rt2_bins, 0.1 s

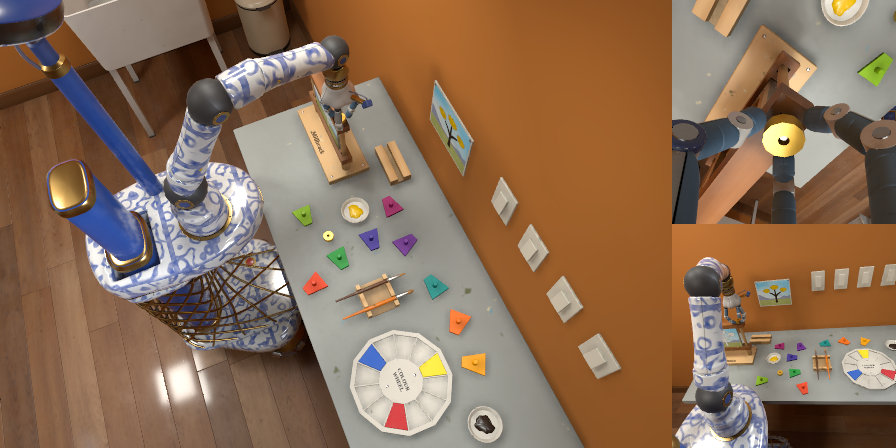R 515 55 1088, -1 0 -100, -99 -10 1, 33, tips 0 -24 147, 21 12 146, -22 12 146. Base. Camera 268 -806 2285, 9 42 -90, 93 -36 -8

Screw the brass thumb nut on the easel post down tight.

0 128 128 128 128 128 128 204 128 127 128 130 128 128 126 128 128 128 128 128
